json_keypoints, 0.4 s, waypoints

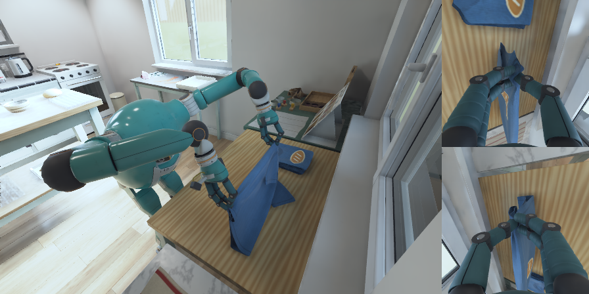R 588 -170 205, 42 -1 -91, -91 2 -42, 0, tips 0 -5 145, 12 6 145, -12 9 146. L 586 215 206, 41 0 -91, 91 -2 41, 0, tips 0 6 145, 12 -7 146, -12 -8 146. Base. Camera 815 -514 687, -48 68 -56, 83 55 -5
{"right": {"points": [537.4, -169.3, 314.2, 596.9, -170.6, 209.6, 578.8, -170.2, 201.2], "thumb": [0.0, -4.7, 145.0], "index": [11.5, 5.9, 145.2], "middle": [-11.5, 9.1, 146.4]}, "left": {"points": [537.4, 214.6, 315.9, 595.3, 214.5, 210.3, 577.0, 214.8, 202.2], "thumb": [0.0, 5.5, 144.8], "index": [11.5, -7.5, 146.1], "middle": [-11.5, -7.8, 146.0]}, "base": [0.0, 0.0, 0.000]}

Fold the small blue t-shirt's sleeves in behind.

{"right": {"points": [502.4, -168.8, 280.5, 564.6, -170.6, 177.4, 546.7, -170.2, 168.5], "thumb": [0.0, 25.9, 123.1], "index": [11.5, -16.3, 132.9], "middle": [-11.5, -17.4, 132.1]}, "left": {"points": [501.6, 215.1, 283.3, 562.0, 215.1, 179.1, 543.9, 215.4, 170.6], "thumb": [0.0, -24.9, 124.2], "index": [11.5, 17.8, 132.1], "middle": [-11.5, 17.1, 131.8]}, "base": [0.0, 0.1, 0.000]}
